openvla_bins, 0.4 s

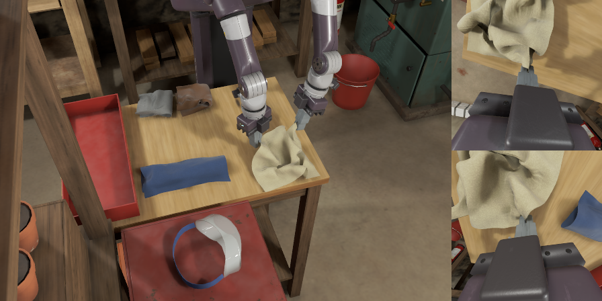R 89 -27 1405, 8 66 75, -74 54 -40, 3. L 224 -78 1424, -23 73 64, -43 -67 60, 2. Base. Camera 1874, -3 -68 -74

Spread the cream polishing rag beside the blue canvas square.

119 99 105 132 149 141 3 131 103 107 127 142 133 0 128 128 128
